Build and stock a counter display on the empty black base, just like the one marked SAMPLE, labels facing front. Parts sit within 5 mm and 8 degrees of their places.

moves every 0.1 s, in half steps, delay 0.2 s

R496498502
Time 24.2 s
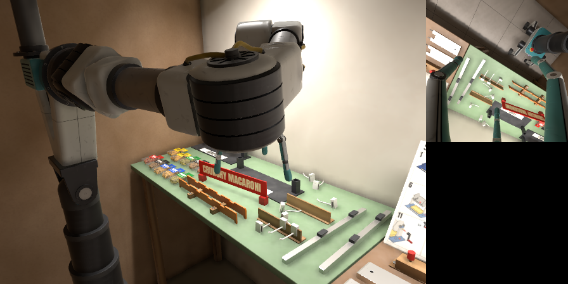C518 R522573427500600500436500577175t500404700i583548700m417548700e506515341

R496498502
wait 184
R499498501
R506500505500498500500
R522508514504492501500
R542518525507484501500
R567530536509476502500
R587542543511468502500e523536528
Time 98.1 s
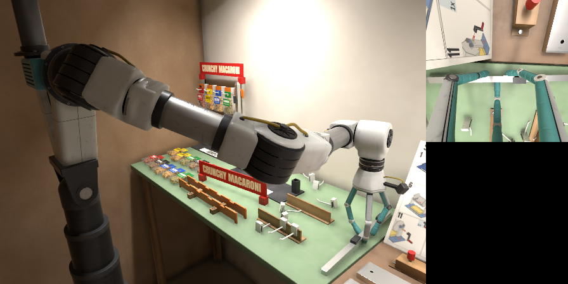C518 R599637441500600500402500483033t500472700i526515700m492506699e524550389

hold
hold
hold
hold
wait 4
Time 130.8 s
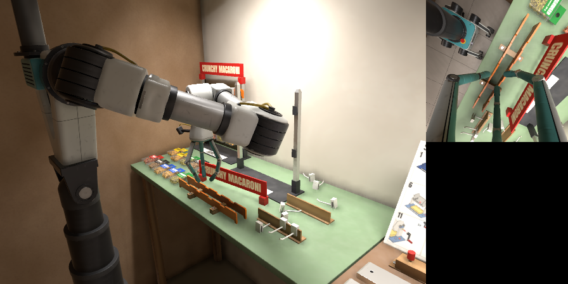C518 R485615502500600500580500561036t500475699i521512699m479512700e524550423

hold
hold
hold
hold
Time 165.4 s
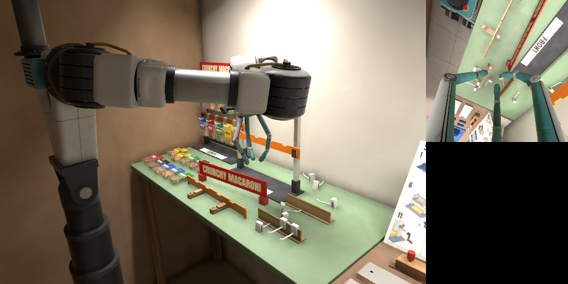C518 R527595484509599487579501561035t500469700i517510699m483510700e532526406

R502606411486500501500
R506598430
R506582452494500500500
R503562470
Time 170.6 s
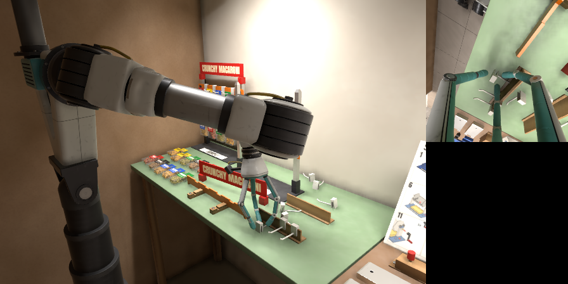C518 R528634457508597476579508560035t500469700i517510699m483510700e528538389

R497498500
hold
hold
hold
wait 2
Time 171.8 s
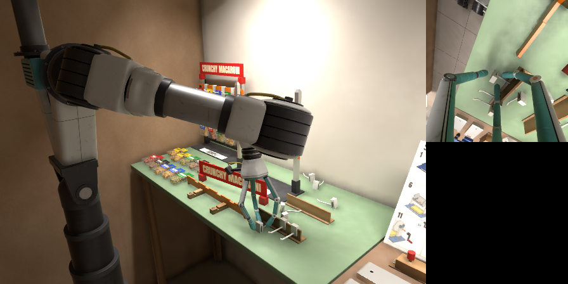C518 R528634456508597476579508560035t500469700i517510699m483510700e528538389

hold
Rt500503501i497498501m503498501
hold
Rt500504501i497498501m504498501
Rt500505500i496497500m505497499
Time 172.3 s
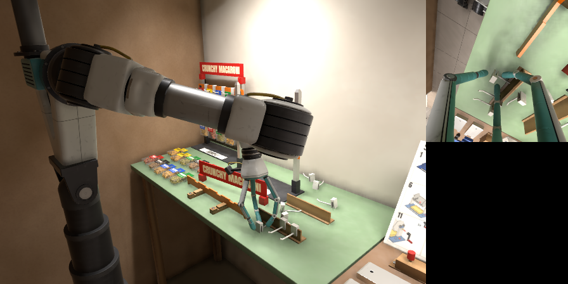C518 R528634456508597476579508560033t500470700i517510700m483510700e528538389

Rt500506500i495497500m506497499
Rt500506500i495497500m506496499
Rt500506499i494497499m505497499
Rt500507499
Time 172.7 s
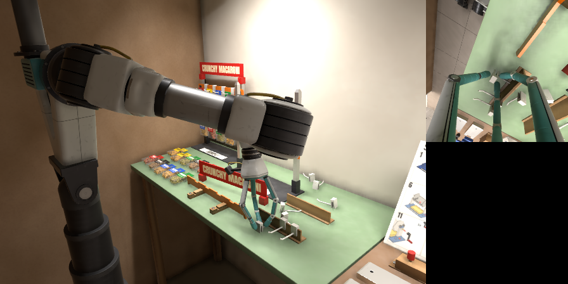C518 R528634456508597476579508560020t500476701i511506700m489506700e528538389

Rt500507499
Rt500506499i498498499m502498500
Rt500507499i497497499m502497500
Rt500508498i497496498m503496499
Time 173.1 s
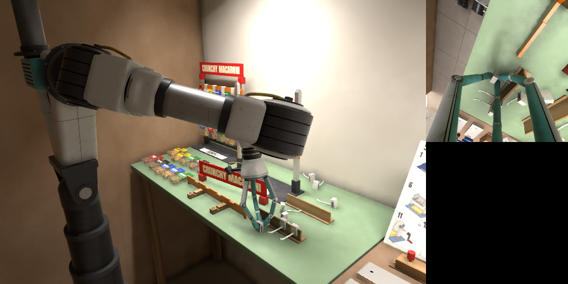C518 R528634456508597476579508560010t500482700i506504700m494504700e528538389

Rt500509498i497495499m503495499
Ri497495498m503495498
R499496501t500509497i497494498
R499490501
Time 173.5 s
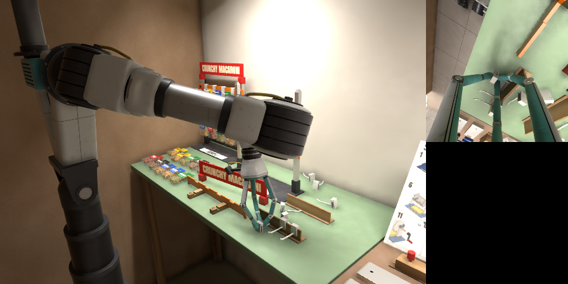C518 R528634456508597476579508560008t500482701i506504700m494504700e528538389

R497482500
R497476500
R497472500
R497472500
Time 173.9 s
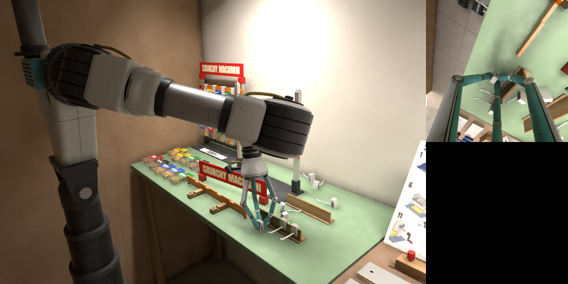C518 R528633456508597476579508560008t500483700i505503699m495504700e528538389

R497470500
R497470500
R497470500
R497470500
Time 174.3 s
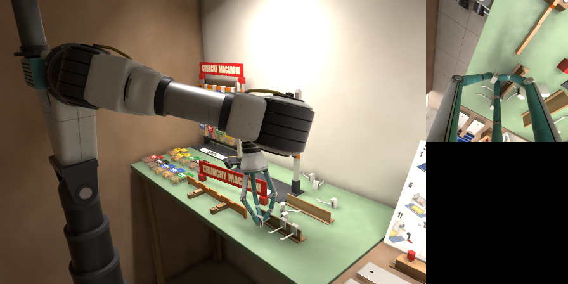C518 R528629456509597476579508560008t500483700i505503699m495504700e528536388

R497472500
R497480500
hold
hold
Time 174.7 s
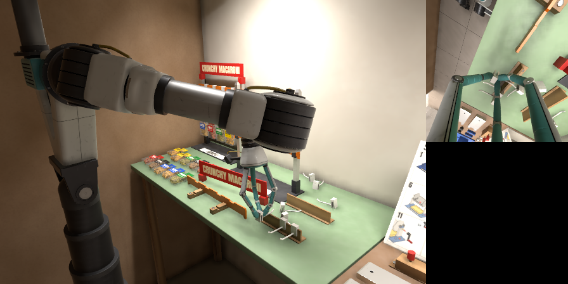C518 R528625456508597476579508560008t500483700i505504699m495504700e528535387

hold
hold
R497472506501508499500
R496444513503518497500
R496410523507536495500
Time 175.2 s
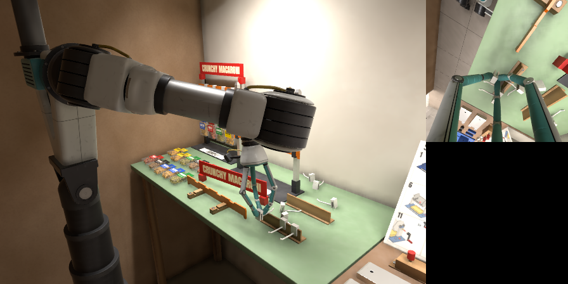C518 R528624456508597476579508560008t500483700i505504699m495504700e528534387

R492386533508554494500
R491364543512568492500
R492350551514578491500
R489350560515584492500e513450528
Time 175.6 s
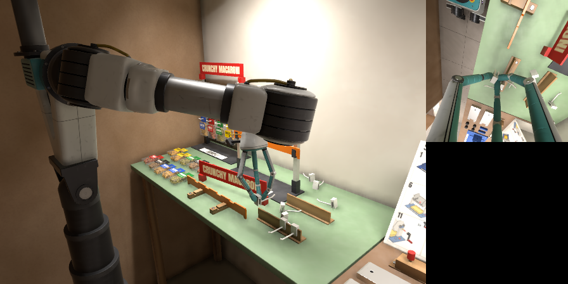C518 R528611460506597478590504543007t500483700i505504699m495504700e529531388

R487354566514588494500e515436537
R483368576512590495500e516424549
R481380585511590497500e513426557
R479394596510590498500e510440570
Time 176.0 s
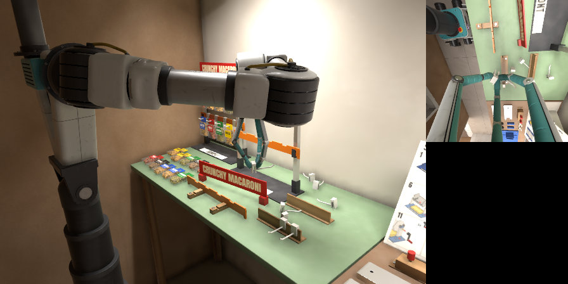C518 R526588470502599485600498499007t500483700i505504699m495504700e531524392

R478404603510590498500e506442575
R475416609508592500500e503442581
R472426615509592502500e499452582
R471434616509592502500e495464584
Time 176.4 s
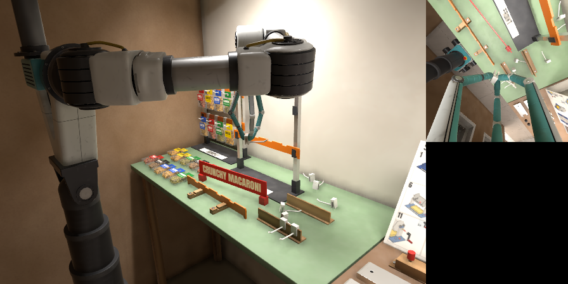C518 R523571485497599490588498452007t500483700i505504699m495504700e533513404

R471438619509592502500
R475448618509592502500
R478458617507592504500
R484474617507590507500
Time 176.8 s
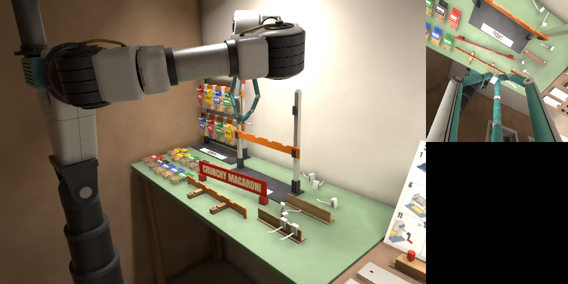C518 R519561504492600497554502416007t500483700i505504699m495504700e533506418

R490490617506590508500
R497510615505590510500
R504528613503592511500
R509548613502592513500
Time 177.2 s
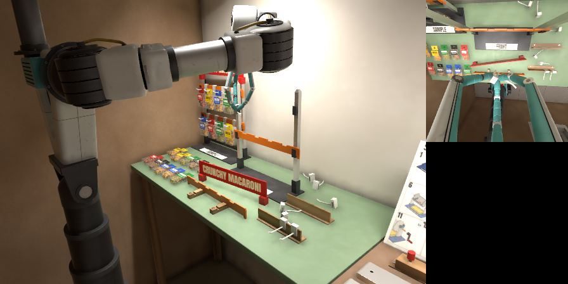C518 R517557523489599505507506400007t500483700i505504699m495504700e530504432

R516562611504590514500
R519572608502586515500
R521574599502582515500
R519570587502572513500
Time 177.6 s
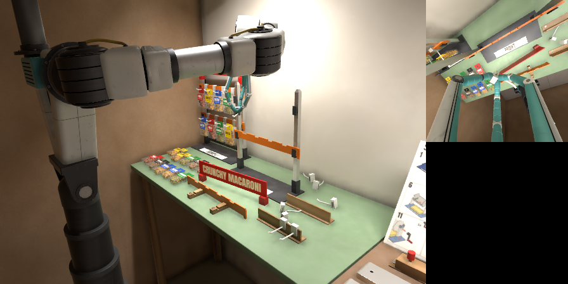C518 R519565542486598512459505409007t500483700i505504699m495504700e526507444

R517564574502562510500
R516562560503548508500
R516562549503536505500
R515558532
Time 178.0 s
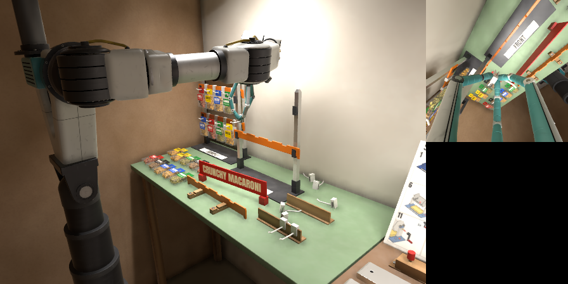C518 R522576556484597518427500432007t500483700i505503699m495504700e522513454

R511544521501512501500
R506528511
hold
hold
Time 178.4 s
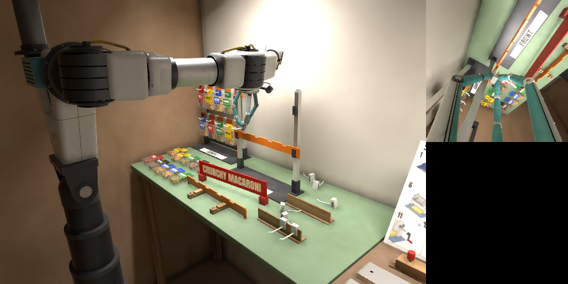C518 R525585561484597521419499441007t500483700i505504699m495504700e519518458

hold
hold
R497506497
R498516496500498497500
R498526496
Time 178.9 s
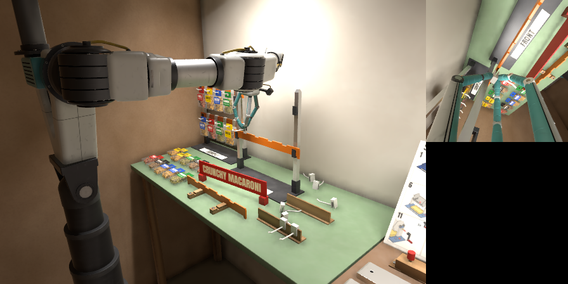C518 R525586562484596521419499442007t500483700i505504699m495504700e518519459

R497534497
R496538499500500500500
R496540499
R497528500
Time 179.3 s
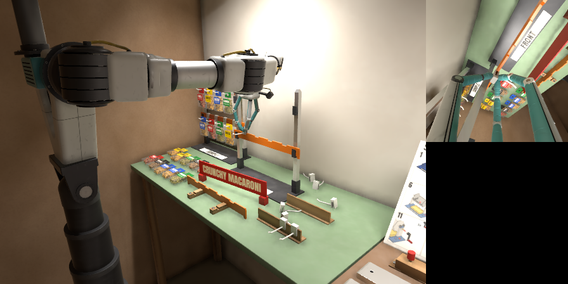C518 R525591561485597521419500441007t500483700i505504699m495504700e519521458

hold
hold
R496500499
hold
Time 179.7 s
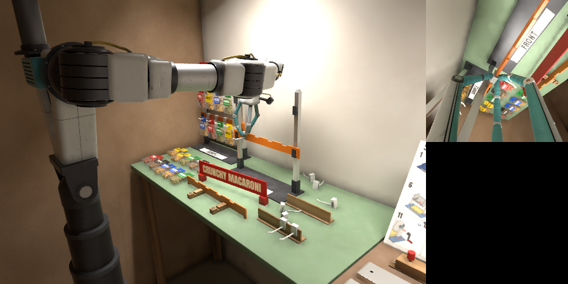C518 R525595561485597521419500441007t500483700i505504699m495504700e518524458

hold
Rt500496499i503502499m497502499
Rt500497499
Rt500497499i503502499m497502499
Rt500495500i505502500m495502500
Rt500494501i506503501m495503501
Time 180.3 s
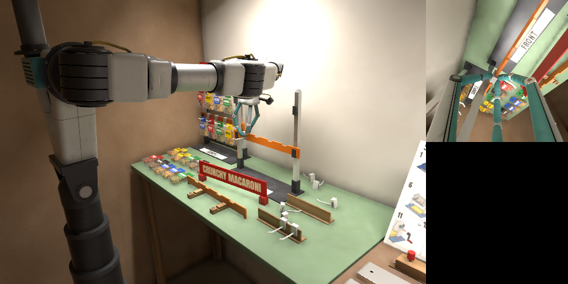C518 R525595561485597521419500441012t500480699i507505698m493505699e518524458

Rt500494500i506503501m494503501
Rt500494500i505503501m494503501
Rt500495500
Ri502501500
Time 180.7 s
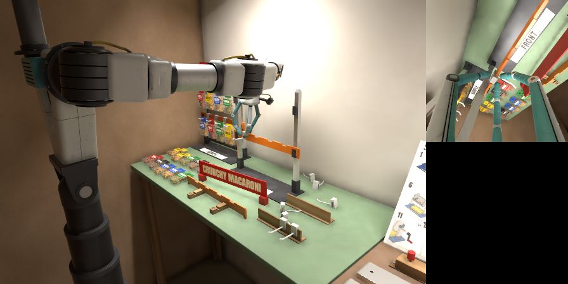C518 R525595561485597521419500441026t500473700i514508699m487508699e518524458

Rt500499500
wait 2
R497472497
R495446493
R497418489501496499500
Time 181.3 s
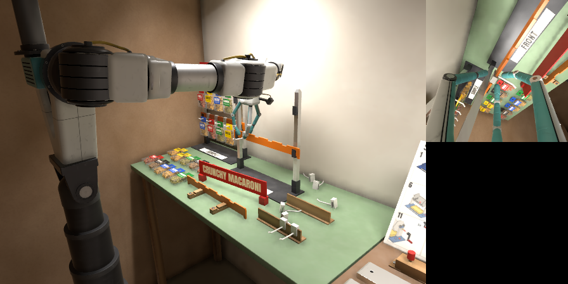C518 R525595561485597521419500441034t500469700i517510699m483510700e518524458

R498408482501492499500
R497414473501482496500
R497428465501472496500
R492442452502456491500
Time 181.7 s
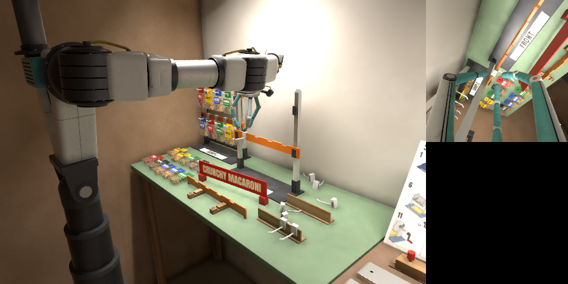C518 R525586560485597521420500440034t500469700i517510699m483510700e520519456

R490448440504442490500
R486452426505428486500
R485458414505418486500
R483470405506410484500
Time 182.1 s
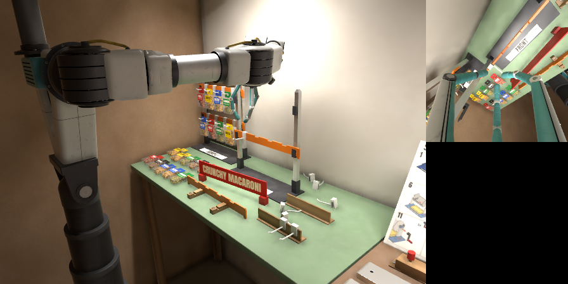C518 R525576553485597519434504425034t500469700i517510699m483510700e523514451

R483486399506408487500
R483506393506406487500
R482526388505406488500
R482542385507406490500
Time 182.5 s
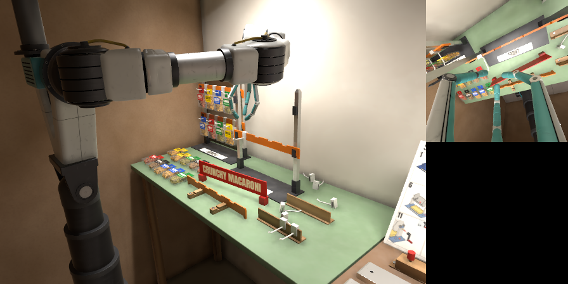C518 R523570539485598516475512404034t500469700i517510699m483510700e528512439

R482554385507406490500e518524398
R481566386507406490500e513530402
R482574388505406491500e507534405
R481588392507406493500e503538406
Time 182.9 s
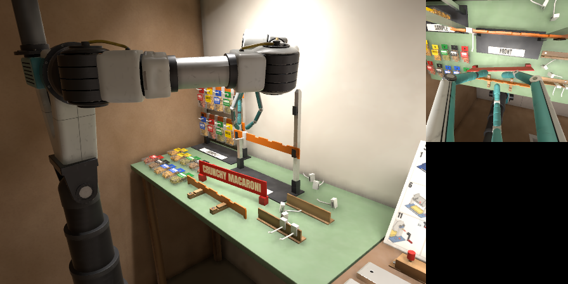C518 R521576521484598512526516405034t500469700i517510699m483510700e532516424

R483600396507406493500e498546409
R483616399505406494500e494550414
R485622406505410494500e491546423
R485618417505418497500
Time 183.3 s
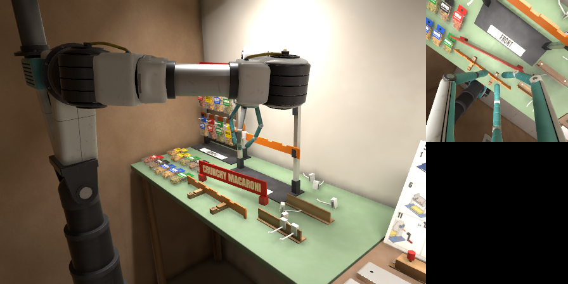C518 R518590503485599508570516430034t500469700i517510699m483510700e533521409

R488606430505428497500
R490582445504444498500
R492560461503460497500
R493534478501476499500
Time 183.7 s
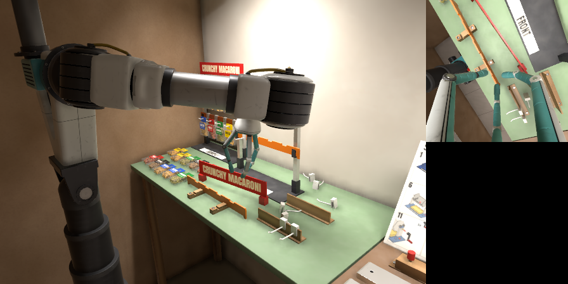C518 R517608489484599504594516469034t500469700i517510699m483510700e532528398

hold
hold
hold
hold
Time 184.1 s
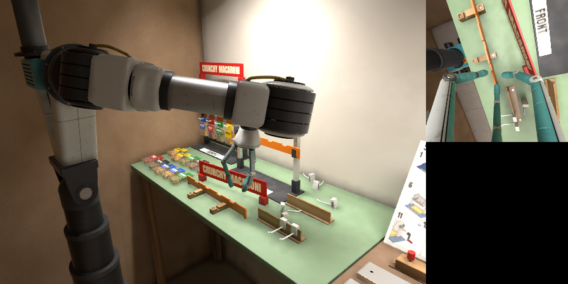C518 R516616484485599502598516487034t500469700i517510699m483510700e531531395

hold
R499488501e497500495
R499474501e494496492
R497456500e491484492
R497440500e491472492
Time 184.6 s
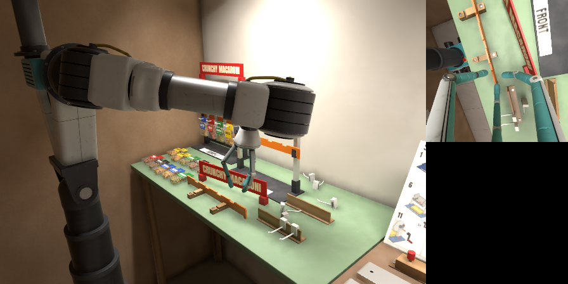C518 R516616484485599502598515487034t500469700i517510699m483510700e531531395

R497428500e491462492
R497426500e493458493
R497430500e493456493
R497434500e494454495
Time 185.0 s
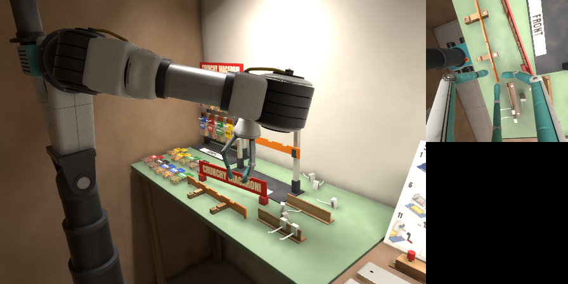C518 R516607484485599502598515487034t500469700i517510699m483510700e529527394

R497436500e494454495
R496438502e494454495
R496446502e494458495
R496460502e494470495
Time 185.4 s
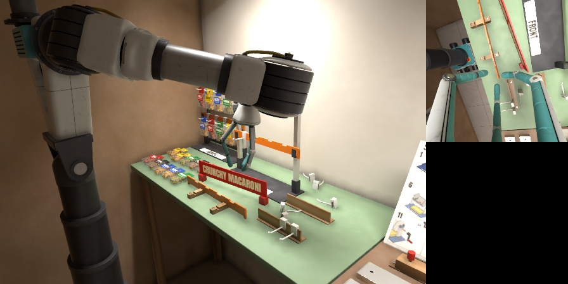C518 R516596484485599502598515487034t500469700i517510699m483510700e529520394

Re494486495
R497490500
hold
hold
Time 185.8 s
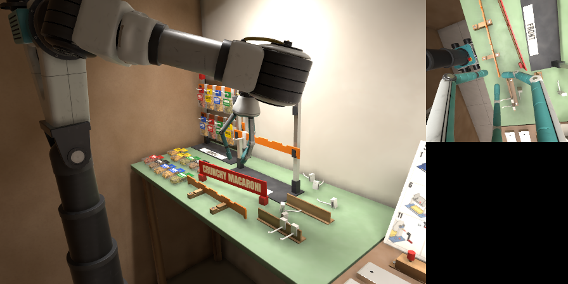C518 R516591484485599502598516487034t500469700i517510699m483510700e528515394

hold
B502498500
B509491500
B520480500
B530470500
